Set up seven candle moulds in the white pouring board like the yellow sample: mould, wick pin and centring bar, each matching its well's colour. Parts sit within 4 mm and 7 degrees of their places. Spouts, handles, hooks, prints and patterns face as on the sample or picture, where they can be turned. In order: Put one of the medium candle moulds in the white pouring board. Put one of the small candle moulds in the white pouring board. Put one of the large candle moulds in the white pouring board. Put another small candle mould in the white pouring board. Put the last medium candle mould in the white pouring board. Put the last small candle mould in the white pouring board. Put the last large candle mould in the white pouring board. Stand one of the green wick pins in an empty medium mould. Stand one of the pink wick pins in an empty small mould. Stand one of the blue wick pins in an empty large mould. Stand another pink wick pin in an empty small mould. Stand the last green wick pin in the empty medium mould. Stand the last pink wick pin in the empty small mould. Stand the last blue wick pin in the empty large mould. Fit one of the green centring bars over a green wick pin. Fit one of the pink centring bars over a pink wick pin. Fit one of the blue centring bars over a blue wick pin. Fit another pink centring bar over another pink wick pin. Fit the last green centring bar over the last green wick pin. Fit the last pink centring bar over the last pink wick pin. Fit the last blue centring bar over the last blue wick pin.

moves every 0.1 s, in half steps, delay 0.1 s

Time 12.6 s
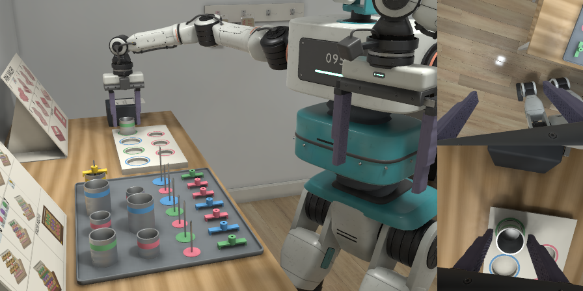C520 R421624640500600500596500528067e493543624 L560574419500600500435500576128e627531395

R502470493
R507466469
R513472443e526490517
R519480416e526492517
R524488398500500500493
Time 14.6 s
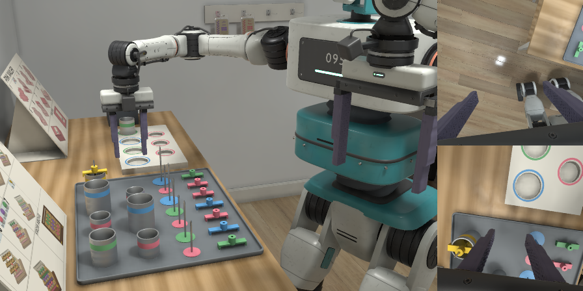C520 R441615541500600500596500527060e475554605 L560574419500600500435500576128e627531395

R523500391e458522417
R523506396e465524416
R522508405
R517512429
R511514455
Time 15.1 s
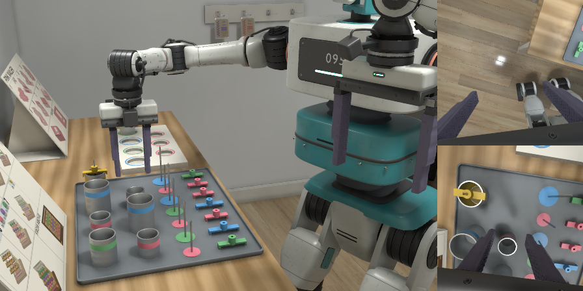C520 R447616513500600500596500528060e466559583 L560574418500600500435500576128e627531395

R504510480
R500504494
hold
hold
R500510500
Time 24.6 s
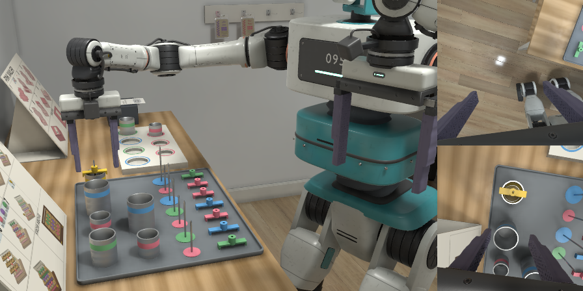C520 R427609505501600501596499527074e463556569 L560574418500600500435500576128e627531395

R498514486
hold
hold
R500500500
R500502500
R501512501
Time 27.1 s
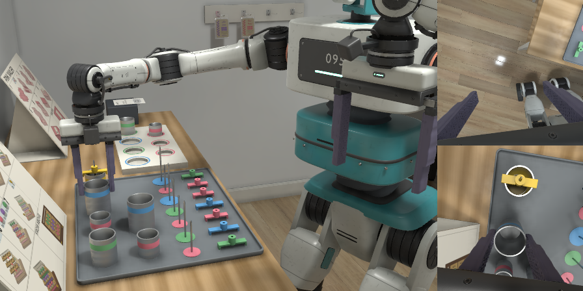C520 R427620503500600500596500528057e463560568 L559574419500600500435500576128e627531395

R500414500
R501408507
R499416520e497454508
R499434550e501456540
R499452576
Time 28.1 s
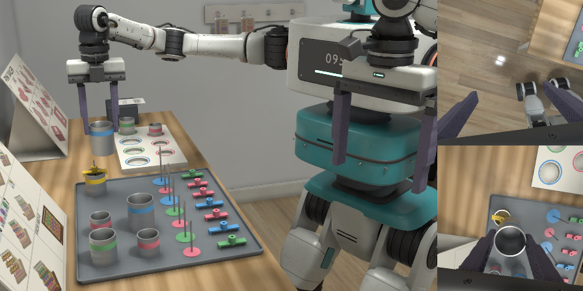C520 R427593533500600500596500528057e469548594 L560574419500600500435500576128e627531395

R500510608
R498510609
R497510607
R499512606
R497512607
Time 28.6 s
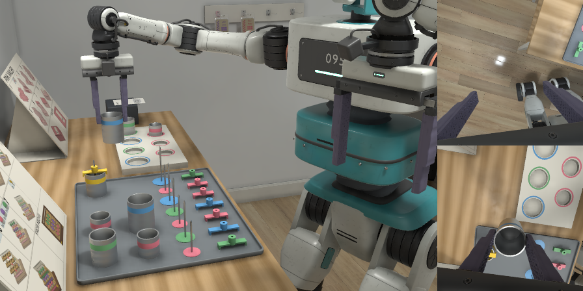C520 R427596563500600499596500528057e482547614 L560574419500600500435500576128e627531395

R498512609
R498510609
R500512608
R499514606
R497522605
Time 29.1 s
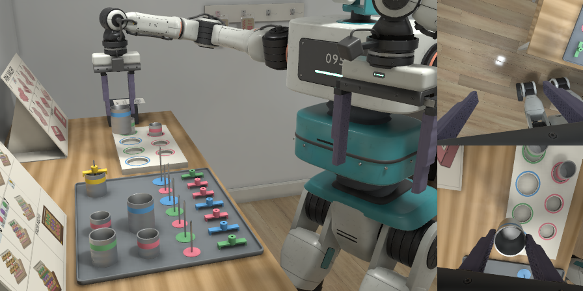C520 R427599592500600499596500528057e495544625 L560574419500600500435500576128e627531395

R497528602
R498540591
R499550576
R499548547
R500538521
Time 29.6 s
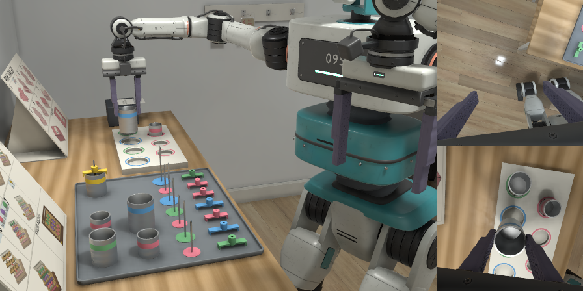C520 R427610617500600500596500527057e501542629 L560574419500600500435500576128e627531395

R500520506
hold
hold
R500508500
R499520501
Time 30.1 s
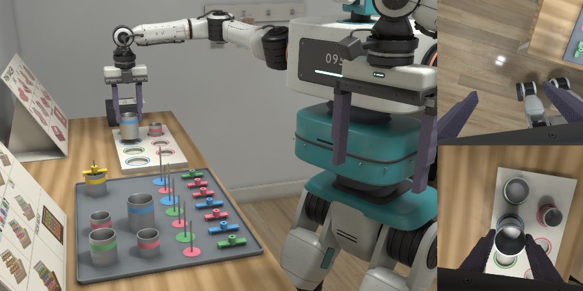C520 R427614618500600500596500528057e501542629 L560574419500600500435500576128e627531395

R499522501
R500520500
R500518500
R500516500500500500517
R500510500
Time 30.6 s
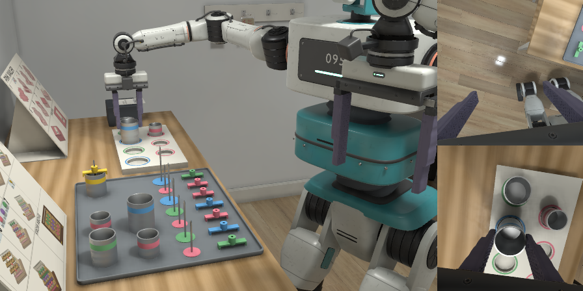C520 R427620618500600500596500528057e500542629 L560574419500600500435500576128e627531395

hold
hold
hold
hold
R500484500e505506503
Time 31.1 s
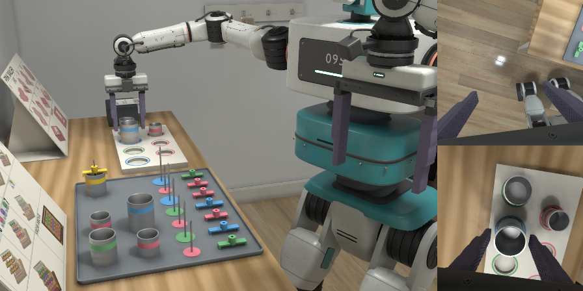C520 R427621618500600500596500527074e500542629 L560574419500600500435500576128e627531395

R500466497
R501448483
R503440462
R505446434
R505462410500500500486
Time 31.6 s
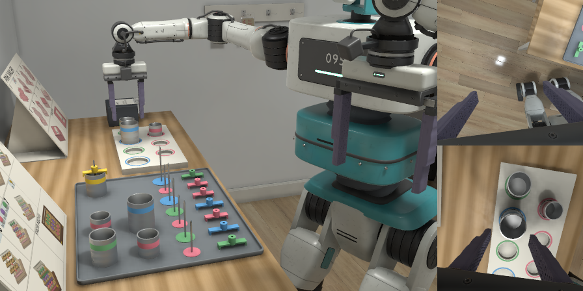C520 R427608610500600500596500527074e500542629 L560574419500600500435500576128e627531395

R505476398
R507486397
R507496394
R509500393
R509502393
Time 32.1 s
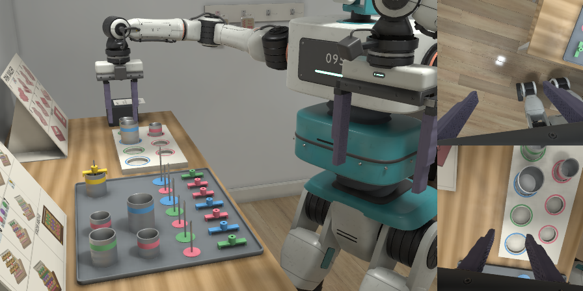C520 R429604581500600500596500527060e491545622 L560574419500600500435500576128e627531395

R507502394
R507502394
R507502394
R506502393
R507502394e452512435
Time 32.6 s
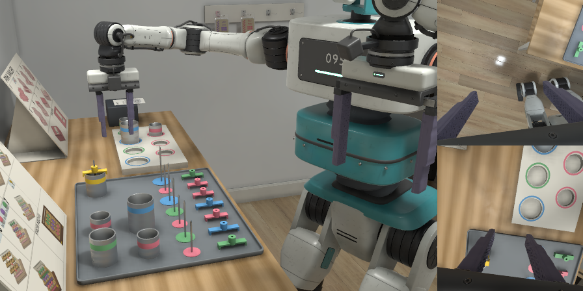C520 R430605552500600500596500527060e478550609 L560574419500600500435500576128e627531395

R507502394e456508430
R507500394e460506428
R507502394
R507500394
R509502393
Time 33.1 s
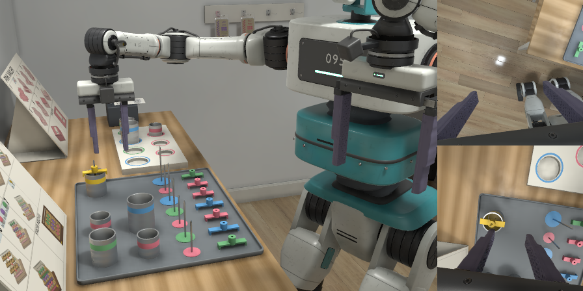C520 R432605523500600500596500527060e467552588 L560574419500600500435500576128e627531395

R507502394
R507504394
R507506394
R507512394
R507520397
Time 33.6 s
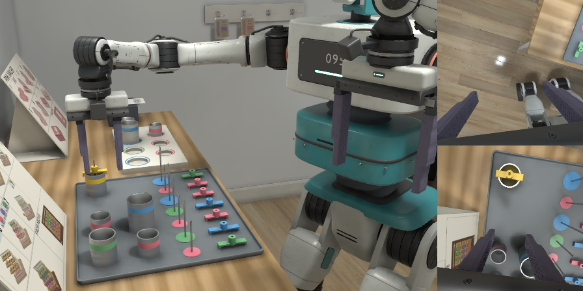C520 R433607494501600500596499527060e462553562 L560574419500600500435500576128e626531395

R504534408
R504544424
R504546453
R501538480
R499520496
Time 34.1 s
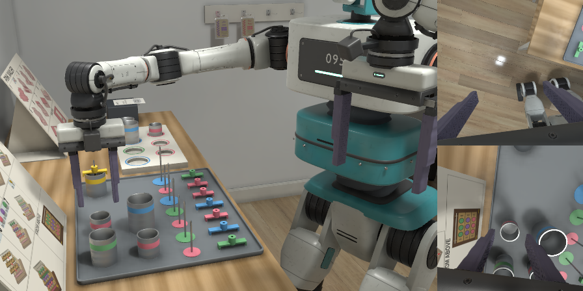C520 R434617477500600500596500527060e464556546 L560574418500600500435500576128e627531395

hold
R500500500
hold
R500502500
R499512501
R500524503
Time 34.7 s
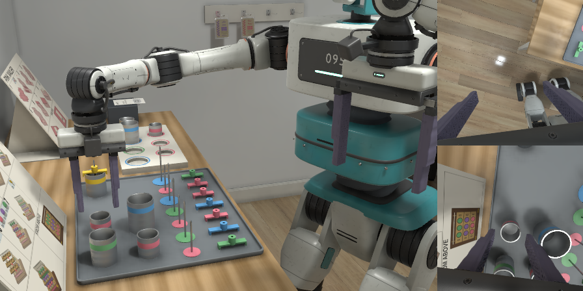C520 R434618477500600500596500527060e464557546 L560574419500600500435500576128e627531395

R500536503
R500540500
R500534500
R500522500
R500512500
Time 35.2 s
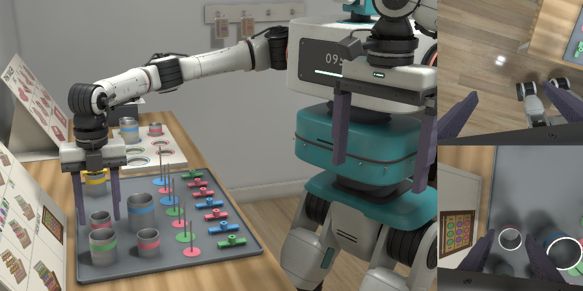C520 R434627478500600500596500528060e465561546 L560574419500600500435500576128e627531395

hold
hold
R500500500500500500474
hold
hold
hold
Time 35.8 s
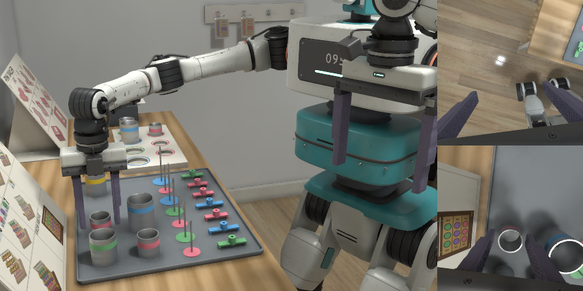C520 R434628478500600500596500528043e465561546 L560574419500600500435500576128e627531395

hold
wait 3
R501484501
R501470507
R501466526
R506472548
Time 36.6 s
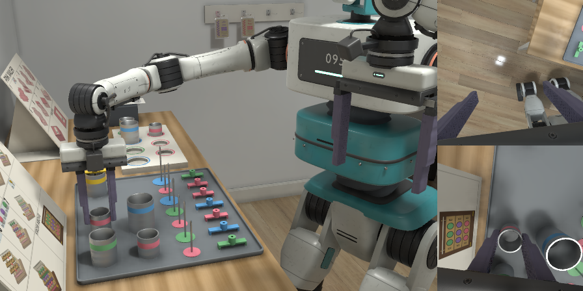C520 R434624479500600500596500528043e464560549 L560574418500600500435500576128e627531395

R509478578
R512486597
R513492604
R513494607
R513496607
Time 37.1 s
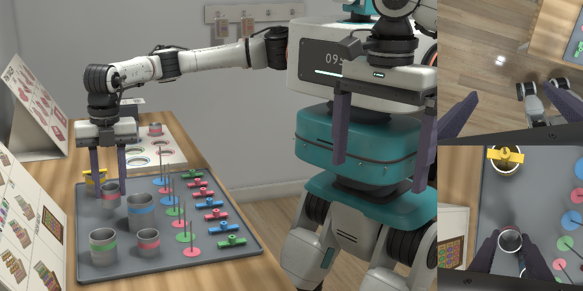C520 R437620499499600499596501528043e463559570 L560574419500600500435500576128e627531395

R513498607
R511498605
R511498605
R511498605
R513498607
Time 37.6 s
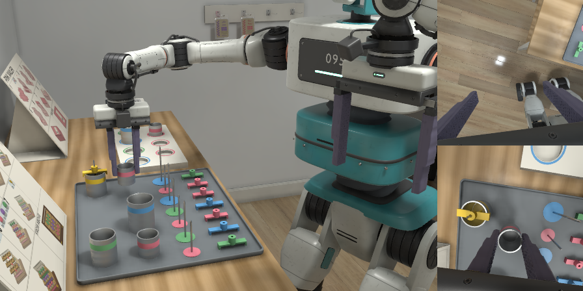C520 R441619531499600500596501528043e474554602 L560574419500600500435500576128e627531395

R514498606
R513498604
R511498605
R511498605
R511498605
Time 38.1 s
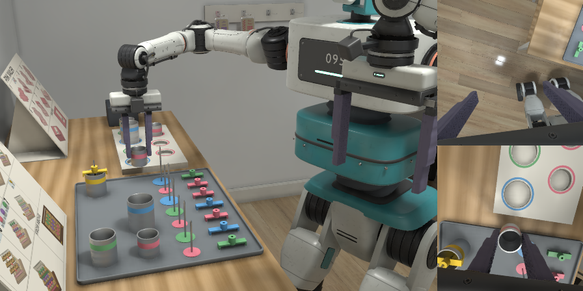C520 R445618560500600500596501528043e491545622 L560574419500600500435500576128e627531395

R511498605e571468549
R511498605e570474542
R511498605e570474536
R511498605e562478527
R513500604
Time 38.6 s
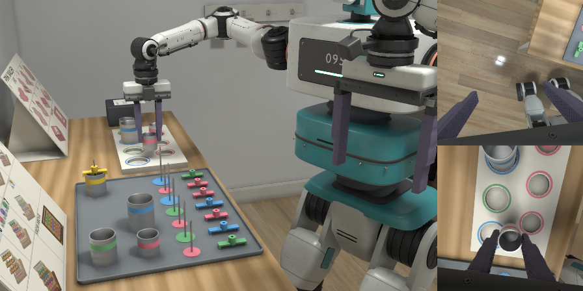C520 R448618589500600499596500528043e510537633 L560574419500600500435500576128e627531395

R512504600
R511508590
R508510566
R505510541
R502508520
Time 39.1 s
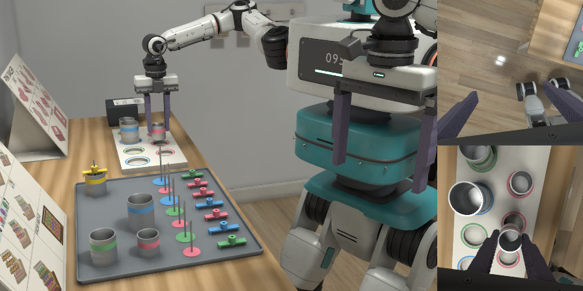C520 R451620611500600499596500527043e520534636 L560574419500600500435500576128e627531395

hold
hold
hold
R499510501
R498520504
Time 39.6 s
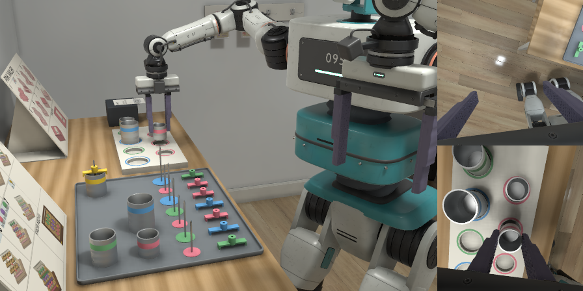C520 R451621613500600500596500528043e520534636 L560574419500600500435500576128e627531395

R500524503
R500520500
R500518500
R500516500500500500517
R500510500
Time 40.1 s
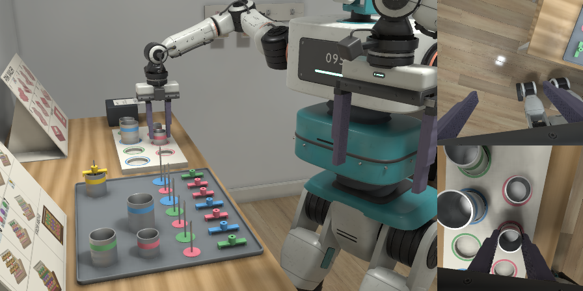C520 R451627613500600500596500528043e518534636 L560574419500600500435500576128e627531395

hold
hold
hold
hold
hold
hold
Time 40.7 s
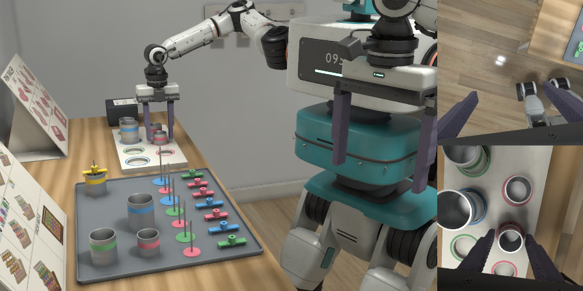C520 R451627614500600500596500527060e518534636 L560574419500600500435500576128e627531395

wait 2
R500484500500500500507e504504502
R500466497e511502503
R500444492e510496502
R500432479e506494500
R497434449
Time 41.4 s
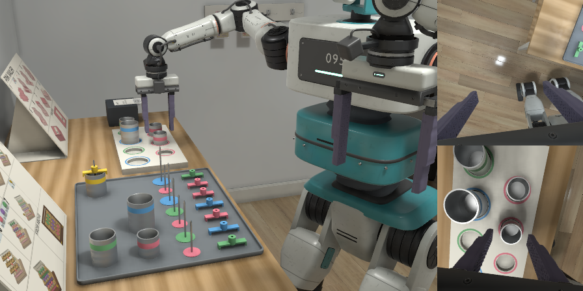C520 R451616611500600500596500527067e521534636 L560574419500600500435500576128e627531395

R497446422
R495462405
R494476398
R494484392
R494490392
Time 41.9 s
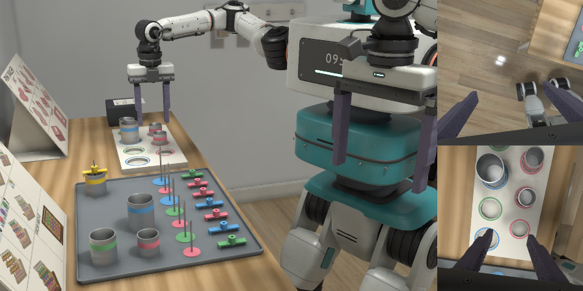C520 R450606586500600500596500527067e508536632 L560574419500600500435500576128e627531395

R494494392
R494496392
R494496392
R494494392
R494494392
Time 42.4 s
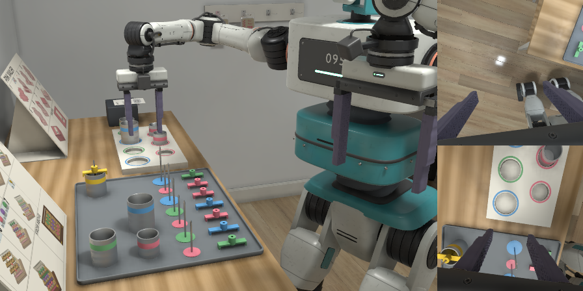C520 R448605559500600500596500527067e492543623 L560574419500600500435500576128e627531395

R494494392
R494494392e436532417
R494494392
R494494392
R494496392
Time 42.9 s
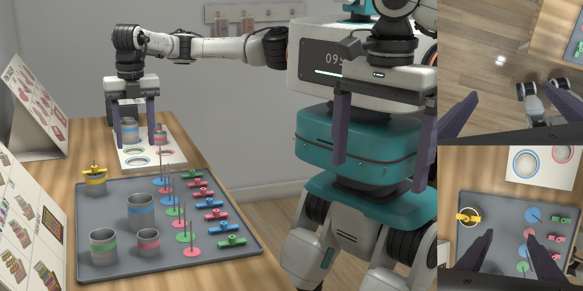C520 R446603530500600500596500527067e473553601 L560574419500600500435500576128e627531395

R494496392
R496494391e473490404
R496494391e480480405
R494494392e487476404
R494496392e494478401
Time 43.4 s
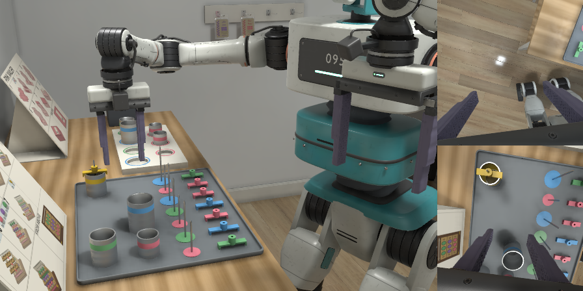C520 R444602497501600501596499527067e462553567 L560574419500600500435500576128e626531395

R494494392
R494498392
R494502392
R494512392
R494522395
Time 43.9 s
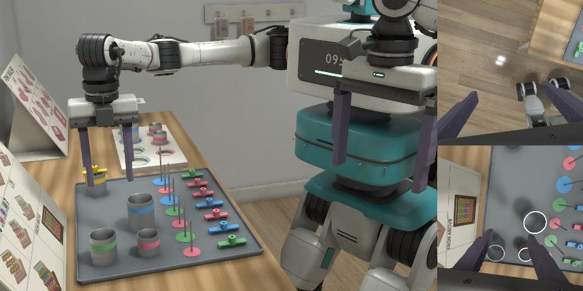C520 R443602471501600501596499527067e464549543 L560574419500600500435500576128e626531395

R493538412
R494552430
R495554459
R497544481
R496526496
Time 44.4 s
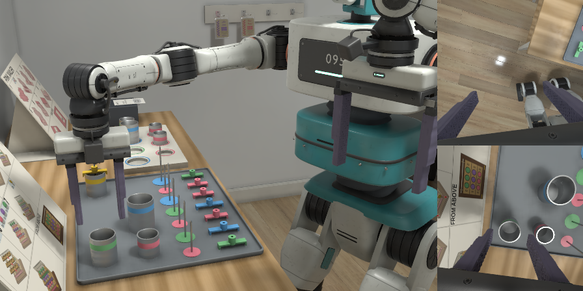C520 R441613452500600501596499527067e475551519 L560574418500600500435500576128e626531395

hold
hold
hold
R501512501
R503524503
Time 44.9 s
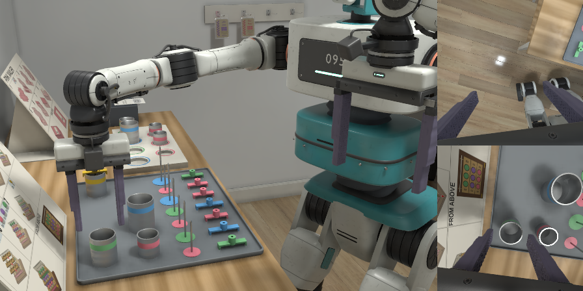C520 R441615452500600500596500527067e475551519 L560574419500600500435500576128e627531395

R501536501
R500540500
R500534500
R500522500
R500512500
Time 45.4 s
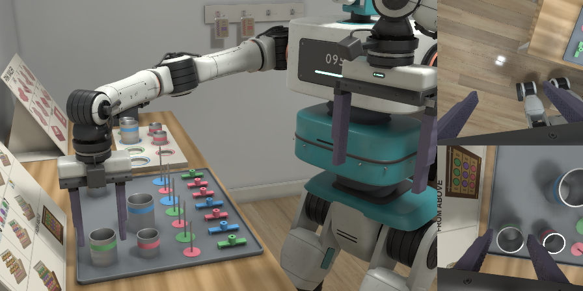C520 R441624453500600500596500527067e475556520 L560574419500600500435500576128e627531395

hold
hold
R501498499500500500474
hold
R500500500
hold
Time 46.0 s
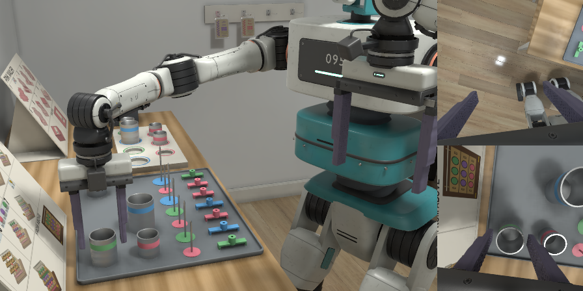C520 R441625452500600500596500527052e475556519 L560574419500600500435500576128e627531395

hold
hold
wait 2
R500484500
R500466500
R500438500
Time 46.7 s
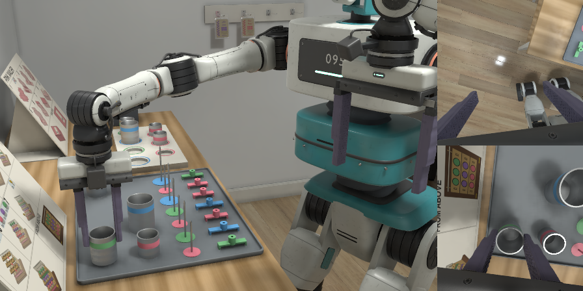C520 R441621452500600500596500528050e475555520 L559574419500600500435500576128e626531395

R500422506
R499422523
R498434542
R493452570
R492470593
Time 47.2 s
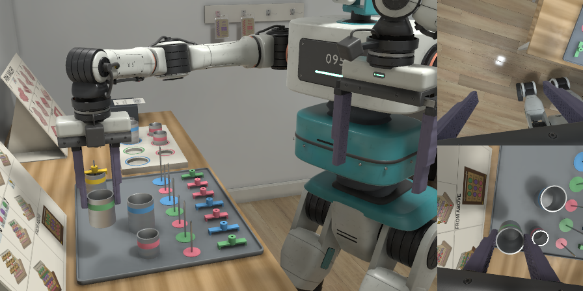C520 R441603461499600500596501528050e469548530 L560574418500600500435500576128e627531395

R492486604
R493496606
R493504606
R493508609
R493510609
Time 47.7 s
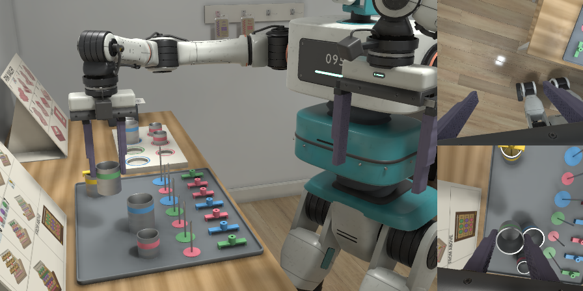C520 R439602490499600500596501527050e462550560 L560574418500600500435500576128e627532395

R491510607
R492508604
R492508604
R493508606
R493510606
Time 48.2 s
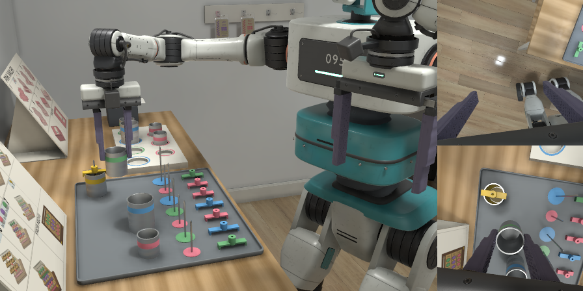C520 R437604519500600500596500528050e466552587 L560574419500600500435500576128e627532395

R490508606
R490508606
R493508606
R493510606
R492508604
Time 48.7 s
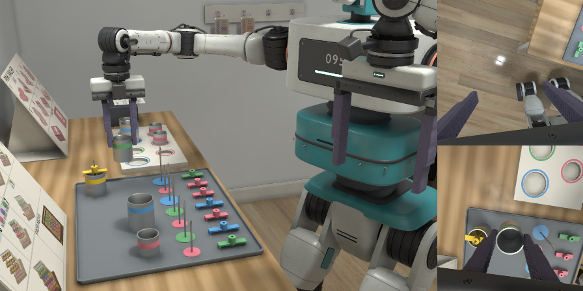C520 R435607548500600500596500528050e478549609 L560574419500600500435500576128e627532395

R492508604
R493508606
R491510607
R490512606
R493516603
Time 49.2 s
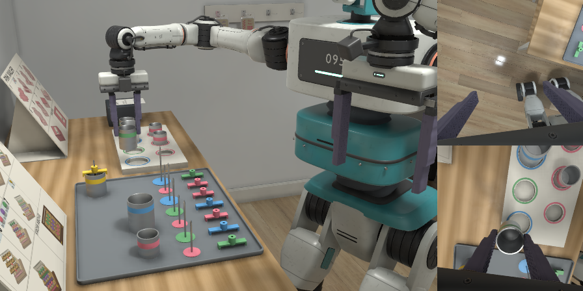C520 R434609574500600500596500528050e490546622 L560574419500600500435500576128e627532395

R492520596
R493524585
R494528559
R498526534
R499514514
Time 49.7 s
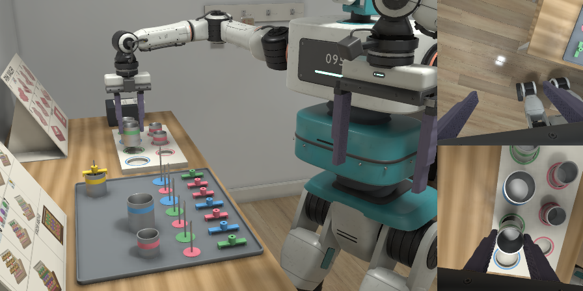C520 R432616596500600500596500528050e500541628 L560574419500600500435500576128e627531395

R500504503
hold
hold
R503510497
R504520496
R503522497
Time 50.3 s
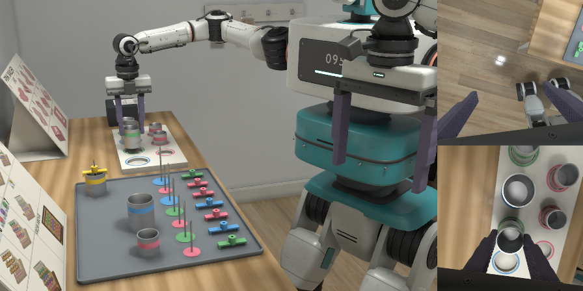C520 R432618597500600500596500527050e500541628 L560574419500600500435500576128e627531395

R500520500
R500518500
R500516500500500500517
R500510500
hold
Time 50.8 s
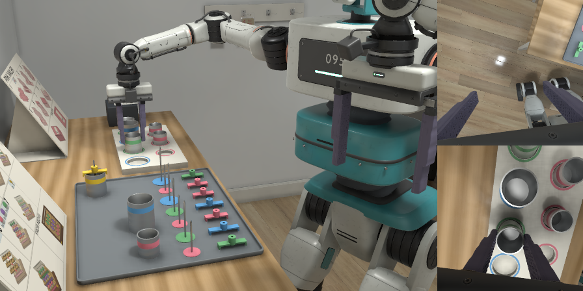C520 R433623596500600500596500528050e499541628 L560574419500600500435500576128e627531395

hold
hold
hold
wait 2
R500484500e503508503
R500464497
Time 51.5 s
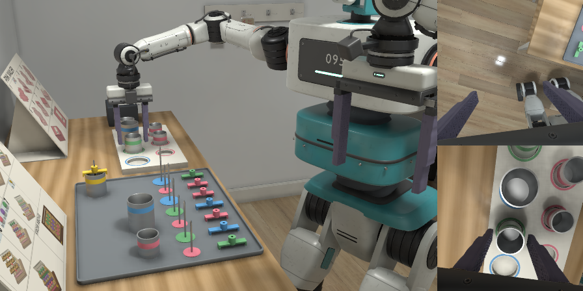C520 R433624596500600500596500528067e499542628 L560574419500600500435500576128e627531395

R505446482
R511440461
R515444433
R520458412500500500493
R524472401
